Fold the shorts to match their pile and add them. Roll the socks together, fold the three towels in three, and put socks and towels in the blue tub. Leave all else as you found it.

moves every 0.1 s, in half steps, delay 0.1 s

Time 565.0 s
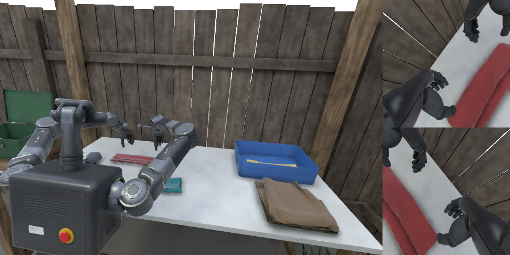C520 R439637516503599490480510597054t515512625i521581625m504581625r488581622l472584609e493579436 L389638524495599491450489414055t515488624i521419625m504419626r487418622l472417609e317585459

R477554488494500500500 L482552490497500503500
R484556491e488520514 L488552493
R490556494e491518511 L492550494
R495544496 L495540496
R499534497 L499530497
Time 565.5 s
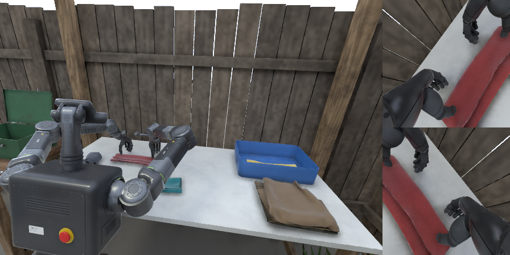C520 R435651515503599487480513597054t515512625i521581625m504581625r488581622l472584609e490583439 L386651523493599489450487415055t515488624i521419625m504419626r487418622l472417609e314591459

R501520498 L501518498
R501514498 L502512496
R501508498 L501508498
R501508498 L501508498
L501506498
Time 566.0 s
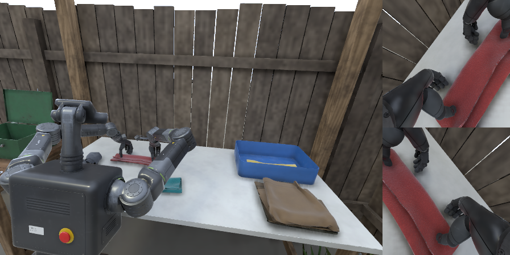C520 R435655515503599487480513597054t515512625i521581625m504581625r488581622l472584609e490585440 L386655523493599489450487415054t515488624i521419625m504419625r487418622l472417609e314593459

hold
Lt500499500
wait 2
R502502496t500505499i500495500m500495500r500495500l500494500 L500502496t500494500i500505500m500505500r500505500l500507500
R500502494t500505500 L499502493t500495500
R501502492t500505500r500495500l500495500 L497502492t500495500i500505500m500505500r500505500l500506500
R502502490t500505500i500495500m500496500r500494500l501494500 L497502492t501495500i500505500m500505500r500505500l500506500e497494497
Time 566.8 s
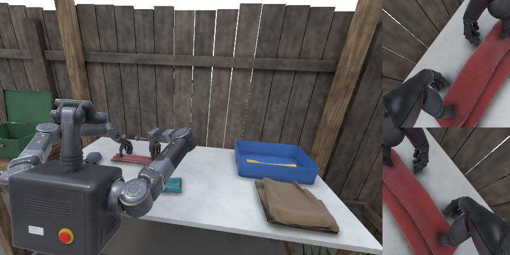C520 R435655514503599487480513597048t515514624i521578625m504577625r488577622l472578609e491585439 L386655522493599489450488415048t514486624i521423625m504423625r487422622l472423609e314593459

R502500490i500496500m500496500r500494500l501494500 L497502492i500505500m500505500r500506500l500506500
R502500490t500504500i500496500m500496500r500494500l500495500 L497502492t501496500m500505500r500506500l500506500
R503500493t500504500i500496500m500496500r500494500l500495500 L496502494t500496500i500504500m500505500r500506500l501506500
R503500493t501504500i500496500m500496500r500494500l500495500 L494502493t501496500i500504500m500505500r500506500l501505500
R503500493t501504500i500496500m500496500r500494500l500495500 L495502491t501496500i500504500m500505500r500506500l500505500
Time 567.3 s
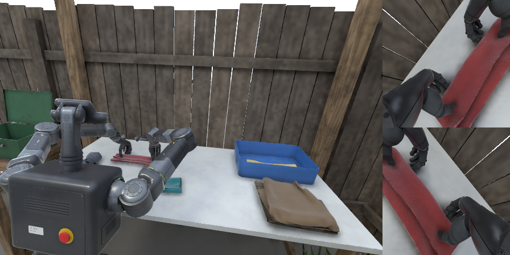C520 R435655513503599487480513597036t515520624i521571625m504571625r488568622l472570609e492584439 L385655521493599489450487415036t515481624i521429625m504431625r487431622l472432609e313592459

R501502492t500504500i500496500m500496500r500494500l500495500 L495502491t500495500i500504500m500505500r500506500l500504500
R501502492t500504500i500496500m500496500r500494500l500495500 L497502492t500496500i500505500m500505500r500506500l500504500
R502500490t500504500i500496500m500496500r500494499l500495500 L496502494t500496500i500505500m500505500r500506500l500505500
R504502491t501504500i500495500m500496500r500494499l500495500 L496502494t501496500i500505500m500505500r500506500
R503502493t501504500i500495500m500496500r500494500l500495500 L495502491t501495500i500506500m500506500r500506500l500504500
